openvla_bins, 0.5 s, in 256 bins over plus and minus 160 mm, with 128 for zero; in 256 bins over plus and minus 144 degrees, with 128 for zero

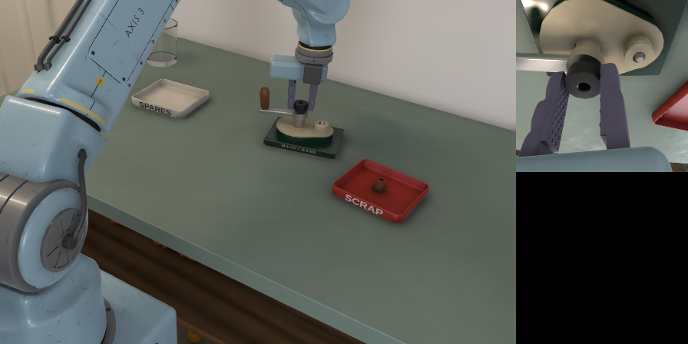R 97 -133 1015, -6 83 55, 99 10 -5, 27. Base. Camera 527, 6 -83 -55

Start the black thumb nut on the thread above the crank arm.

123 132 121 125 168 155 0 128 128 128
